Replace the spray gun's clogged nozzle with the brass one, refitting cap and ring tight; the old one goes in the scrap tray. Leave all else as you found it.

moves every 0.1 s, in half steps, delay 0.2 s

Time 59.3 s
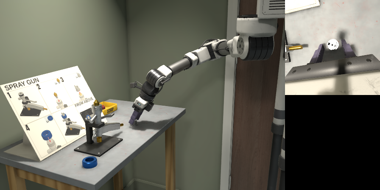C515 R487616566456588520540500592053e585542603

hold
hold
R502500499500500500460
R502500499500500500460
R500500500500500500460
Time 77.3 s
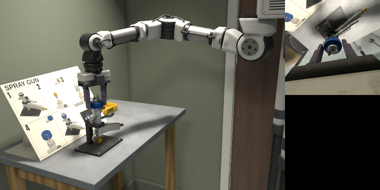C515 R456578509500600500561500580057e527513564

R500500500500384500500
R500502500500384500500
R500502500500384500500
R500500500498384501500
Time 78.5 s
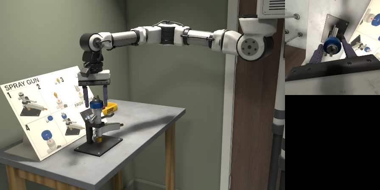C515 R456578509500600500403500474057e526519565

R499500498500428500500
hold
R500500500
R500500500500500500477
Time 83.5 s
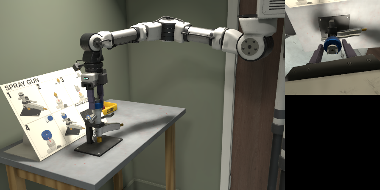C515 R456578509500600500514500599057e526514564

R500500500500384500500
R500500500498384501500
R500500500498384501500
R500500500501384502500
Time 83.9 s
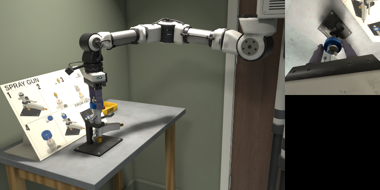C515 R455578509500600500436500577057e526517564

R500500500501384502500
R500500500500384500500
R500500500500384500500
R500500500500384500500
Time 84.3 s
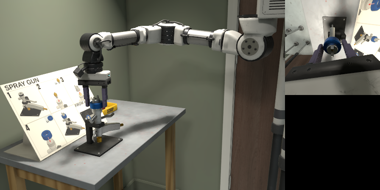C515 R456578509500600500400500505057e526518565

R500500500500384500500
R500500500500392500500
R500502500500430500500
R500502500500472500500
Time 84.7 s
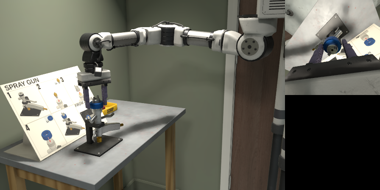C515 R455578509500600500427500431057e526519565

R500500500
R500500500500500500477
hold
hold
hold
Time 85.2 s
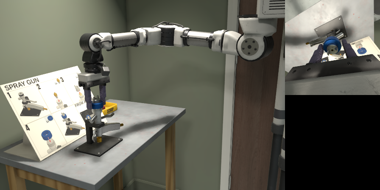C515 R455578509500600500437500423057e526520565

hold
hold
R499500498498508501500
R499500498500546500500
R499500498500588500500
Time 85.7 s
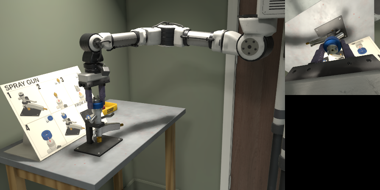C515 R456578509500600500435500424049e526520565

R499500498500610500500e500502500
R499498498500616500500
R499498498500616500500
R499498498500616500500
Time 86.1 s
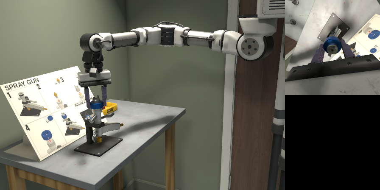C515 R456578509500600500401500483049e526519565

R499498498500618500500
R499498498500618500500
R499498498500616500500
R497498499500616500500
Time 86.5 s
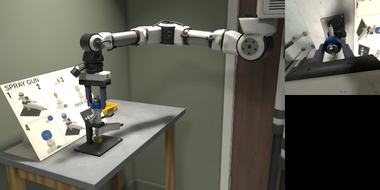C515 R456578509500600500421500562049e526518565

R497498499500618500500
R497498499500618500500
R497498499499616498500
R497498499499616498500
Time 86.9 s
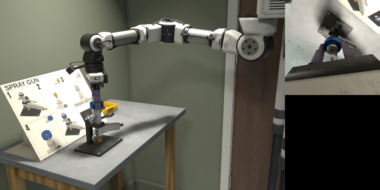C515 R456578509500600500492500600049e526515565

R497498499500618500500
R497498499500618500500
R497498499500616500500
R498498501500616500500
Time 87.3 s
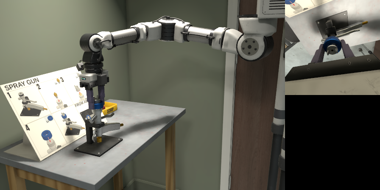C515 R456578509500600500568500573049e526513564

R498498501500616500500
R498498501500618500500e501488497
R498498501500618500500
R498498501500608500510
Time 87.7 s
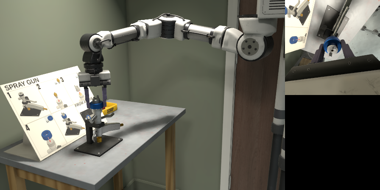C515 R456579509500600500600500500049e527510563

R500498500500570500508
hold
hold
R501498502500500500500
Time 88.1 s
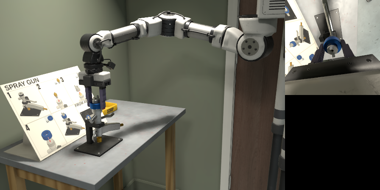C515 R456578509500600500587500450059e527508563

hold
hold
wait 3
R500502500500454500500
R500500500500408500500
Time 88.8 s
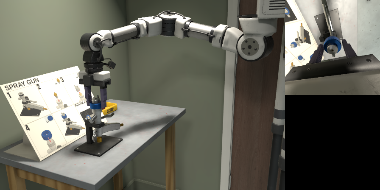C515 R456578509500600500587500450057e527508563

R500500500500386500500
R499500498500384500500
R500502500500384500500
R500500500501384502500
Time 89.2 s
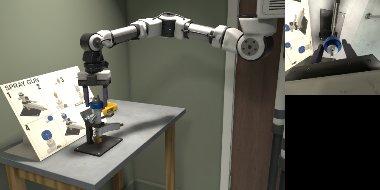C515 R456578509500600500600500509057e527511563

R500500500501384502500
R500500500500384500500
R499500498500384500500
R499500498500384500500
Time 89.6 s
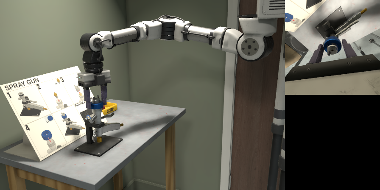C515 R456578509500600500561500580057e527513564

R500500500500384500500
R500500500500384500500
R500500500498384501500
R500500500498384501500
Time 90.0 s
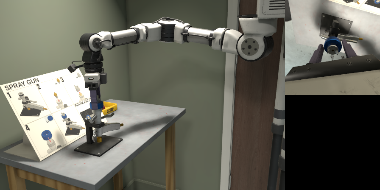C515 R456578509500600500483500598057e526516564

R500500500501384502500
R500500500501384502500
R500500500500384500500
R500500500500384500500
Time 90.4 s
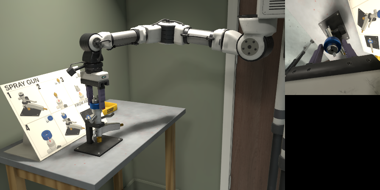C515 R456578509500600500416500554057e526517565

R500500500500384500500
R500500500500384500500
R500500500500384500500
R500500500500390500500
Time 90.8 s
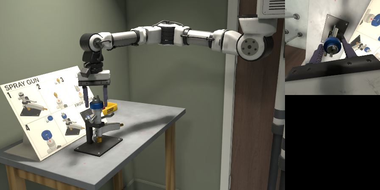C515 R456578509500600500403500474057e526519565

R500500500500428500500
hold
hold
R500500500500500500477
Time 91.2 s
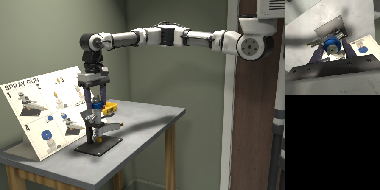C515 R456578509500600500437500423057e526520565

hold
hold
hold
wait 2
R499500498500508500500
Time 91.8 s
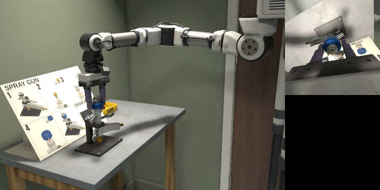C515 R456578509500600500437500422049e526520565

R499500498500546500500
R499500498500588500500e500504500
R499500498500612500500
R499500498500616500500
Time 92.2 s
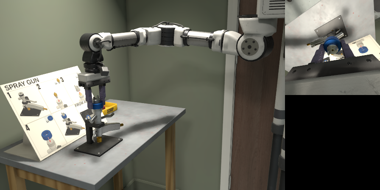C515 R456578509500600500422500437049e526520565

R499500498500616500500
R499500498500618500500
R499500498500618500500
R499500498500616500500
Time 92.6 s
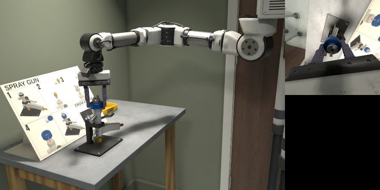C515 R456578509500600500401500514049e526519565

R499500498499616498500
R499500498499618498500
R499500498500618500500
R497500499500616500500
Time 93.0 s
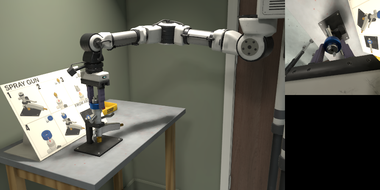C515 R456578509500600500443500582049e526517565

R497500499500616500500
R497500499500616500500
R497498499500616500500
R497498499500616500500
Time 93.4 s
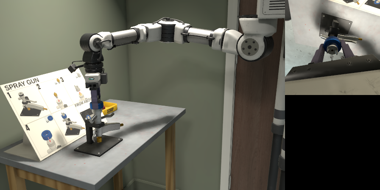C515 R456578509500600500523500597049e526514564

R497498499500618500500
R497498499500618500500e502492499
R498498501500616500500
R498498501500616500500
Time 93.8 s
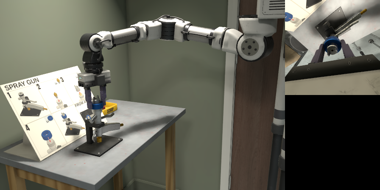C515 R456578509500600500587500549049e527512564

R500498500500616500500
R500498500500610500500
R500498500499574498500
R500498500500534500500
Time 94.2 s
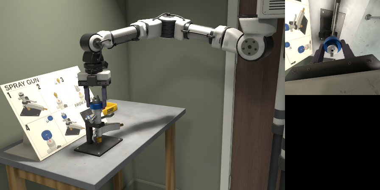C515 R456578509500600500596500472050e527509563

hold
hold
R501498504500504500523
hold
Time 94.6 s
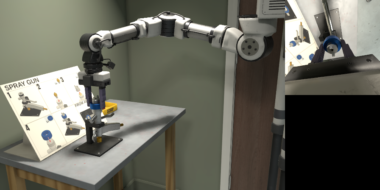C515 R455578509500600500588500452049e527509563

hold
hold
hold
R500500500
R499498498
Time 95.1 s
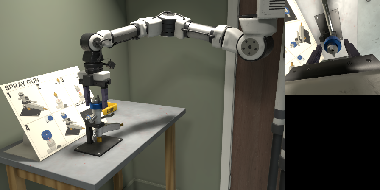C515 R456578509500600500587500450072e527508563

R500484500
R500466500
R501446502
R504432500501498502500
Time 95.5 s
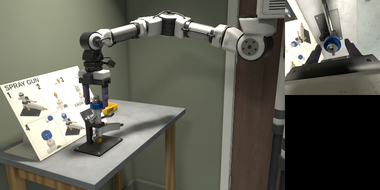C515 R456575509500600500587500450072e527507563

R515428501500490511500
R528434500499480522500
R544444503503472531500
R557454504505464537500e569480570
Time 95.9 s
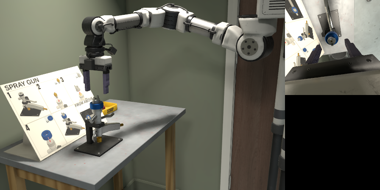C515 R459561509492600500590507456072e533499566

R561460503506462540500e571504576
R558464502506462540500e567518571
R548470502507470531500e552522553
R532480501506480521500e533516532
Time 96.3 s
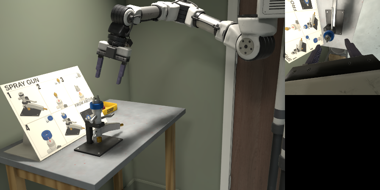C515 R470552510465594499592534481072e547497581

R515490501504492511500e516508513
hold
hold
hold
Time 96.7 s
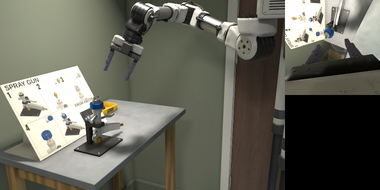C515 R475549510455589498589544491072e552499585

hold
hold
hold
hold
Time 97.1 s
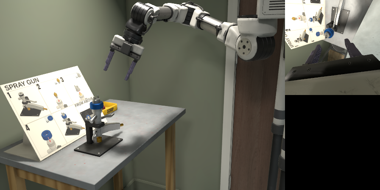C515 R475549510456590498589544490072e552499585

hold
hold
hold
hold
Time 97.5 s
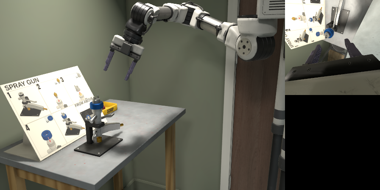C515 R475549510456590498589544490072e552499585

done
